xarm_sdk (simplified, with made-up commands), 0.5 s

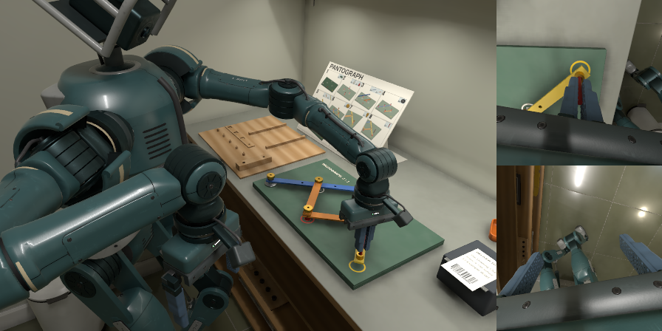R 311 -312 231, -1 0 -100, -38 -92 0, 110. L 566 -13 90, 0 -1 -100, -88 -48 0, 6. Base. Camera 466 -663 676, -20 83 -52, 97 22 -3
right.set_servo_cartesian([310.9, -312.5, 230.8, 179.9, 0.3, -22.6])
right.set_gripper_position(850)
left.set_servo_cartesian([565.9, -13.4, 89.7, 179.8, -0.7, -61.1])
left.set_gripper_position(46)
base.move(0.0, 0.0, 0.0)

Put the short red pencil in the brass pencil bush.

right.set_servo_cartesian([311.0, -312.5, 230.8, 179.9, 0.3, -22.6])
left.set_servo_cartesian([566.8, -12.9, 77.9, 179.9, -0.7, -61.1])
left.set_gripper_position(0)
base.move(0.0, -0.1, 0.0)
